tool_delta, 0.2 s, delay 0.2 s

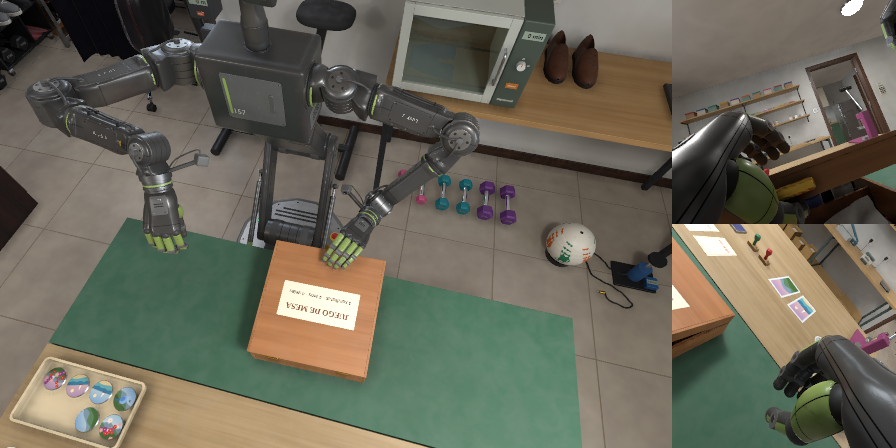R -348 817 477, 0 100 0, 14 0 -99, 19, tips 15 30 124, 21 63 125, 4 63 125, -12 64 121, -27 66 110. L -4 952 502, -61 51 -61, 12 82 56, 54, tips 15 -12 124, 21 -81 125, 4 -81 125, -13 -82 121, -28 -84 109. Base. Camera 1864, 1 84 54, 100 -1 0

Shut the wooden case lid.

R500500500t500500500i500500500m500500500r500499500l499499500 L499518501501500501498t500498499i500500500m500501500r500500500l500500499 B500500500
